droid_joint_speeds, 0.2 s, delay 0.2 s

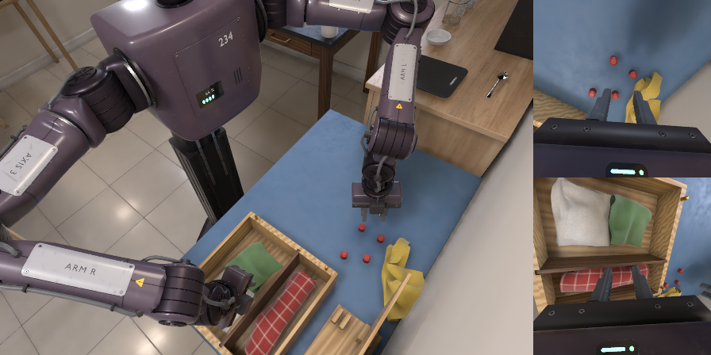R joints 99 64 -123 108 -53 18 -63, 404 -227 161, -12 41 -91, -25 87 42, 31. L joints 84 34 -106 95 -68 -13 99, 489 141 129, 11 1 -99, 78 63 9, 35. Torso joints 819. Base. Camera 651 -292 901, -48 34 -80, 69 72 -10

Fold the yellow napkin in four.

[0.00, 0.00, 0.00, 0.00, 0.00, 0.00, 0.00, 0.72, -0.13, -0.17, 0.12, -0.51, 0.07, 0.02, 0.34, 0.68, 0.000, 0.000, 0.000, 0.00]
